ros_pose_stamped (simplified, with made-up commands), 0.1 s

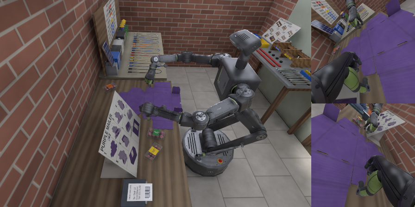R 607 -180 39, 4 9 -99, 26 96 10, 28, tips 16 17 107, 16 77 108, 6 43 75, -9 41 66, -21 39 59. L 614 172 39, 2 -8 -100, -24 97 -8, 28, tips 16 -17 107, 16 -77 107, 6 -44 74, -10 -40 66, -21 -39 60. Base. Camera 561 972 905, 0 -73 -68, -100 -4 4
right_pose: {position: {x: 0.6065, y: -0.1797, z: 0.0388}, orientation: {x: 0.131, y: 0.990, z: 0.049, w: 0.011}}
right_gripper: {position: 0.0278}
right_thumb: {thumb_x: 0.0160, thumb_y: 0.0173, thumb_z: 0.1067}
right_index: {index_x: 0.0160, index_y: 0.0767, index_z: 0.1076}
right_middle: {middle_x: 0.0061, middle_y: 0.0434, middle_z: 0.0746}
right_ring: {ring_x: -0.0095, ring_y: 0.0405, ring_z: 0.0660}
right_little: {little_x: -0.0214, little_y: 0.0394, little_z: 0.0594}
left_pose: {position: {x: 0.6140, y: 0.1715, z: 0.0388}, orientation: {x: -0.123, y: 0.992, z: -0.041, w: 0.003}}
left_gripper: {position: 0.0283}
left_thumb: {thumb_x: 0.0158, thumb_y: -0.0170, thumb_z: 0.1068}
left_index: {index_x: 0.0163, index_y: -0.0771, index_z: 0.1071}
left_middle: {middle_x: 0.0062, middle_y: -0.0436, middle_z: 0.0745}
left_ring: {ring_x: -0.0097, ring_y: -0.0401, ring_z: 0.0662}
left_little: {little_x: -0.0215, little_y: -0.0393, little_z: 0.0598}
base: {forward: 0.0000, left: 0.0000, turn_left: 0.000}

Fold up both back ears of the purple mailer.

right_pose: {position: {x: 0.6077, y: -0.1813, z: 0.0334}, orientation: {x: 0.129, y: 0.990, z: 0.049, w: 0.011}}
right_gripper: {position: 0.0283}
right_thumb: {thumb_x: 0.0164, thumb_y: 0.0171, thumb_z: 0.1066}
right_index: {index_x: 0.0162, index_y: 0.0767, index_z: 0.1076}
right_middle: {middle_x: 0.0061, middle_y: 0.0434, middle_z: 0.0747}
right_ring: {ring_x: -0.0095, ring_y: 0.0406, ring_z: 0.0652}
right_little: {little_x: -0.0213, little_y: 0.0394, little_z: 0.0595}
left_pose: {position: {x: 0.6137, y: 0.1685, z: 0.0339}, orientation: {x: -0.125, y: 0.991, z: -0.041, w: 0.003}}
left_gripper: {position: 0.0288}
left_thumb: {thumb_x: 0.0159, thumb_y: -0.0170, thumb_z: 0.1068}
left_index: {index_x: 0.0162, index_y: -0.0774, index_z: 0.1073}
left_middle: {middle_x: 0.0062, middle_y: -0.0436, middle_z: 0.0741}
left_ring: {ring_x: -0.0095, ring_y: -0.0402, ring_z: 0.0664}
left_little: {little_x: -0.0213, little_y: -0.0389, little_z: 0.0596}
base: {forward: 0.0001, left: 0.0000, turn_left: 0.000}
